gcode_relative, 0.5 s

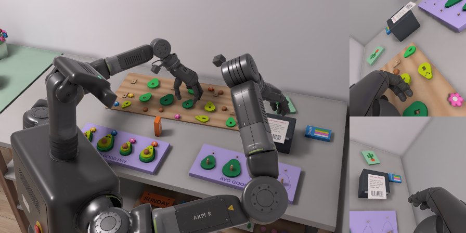R 570 -127 277, 0 0 -100, 100 0 0, 96, tips 15 -12 123, 21 106 124, 4 106 125, -13 107 122, -28 104 102. L 629 313 48, 0 0 -100, -60 80 0, 46, tips 15 -16 125, 24 -77 125, 6 -77 125, -10 -40 66, -22 -39 60. Base. Camera -122 -769 1034, 42 65 -63, 83 -56 -3

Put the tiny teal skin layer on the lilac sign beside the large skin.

T2 G91 G1 X-0.2 Y-0.5 Z-19.9 A0.0 B0.0 C0.0 S45.8
